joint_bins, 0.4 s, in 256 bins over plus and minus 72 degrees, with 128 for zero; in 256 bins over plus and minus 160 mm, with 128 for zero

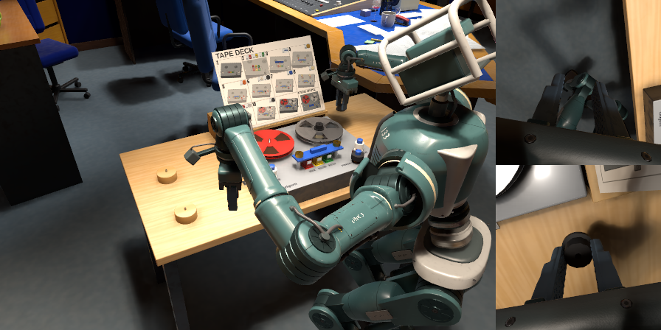R joints 85 77 -77 100 -90 99 -34, 420 -428 119, 0 -1 -100, 84 -54 0, 28. L joints 151 77 -125 109 -70 110 63, 350 399 253, 1 0 -100, 52 -85 0, 32. Torso joints 270. Base. Camera -65 929 838, 46 -66 -59, -83 -56 -2

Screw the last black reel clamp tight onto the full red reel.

132 113 130 136 131 133 97 0 128 128 128 128 128 128 128 74 129 128 128 128
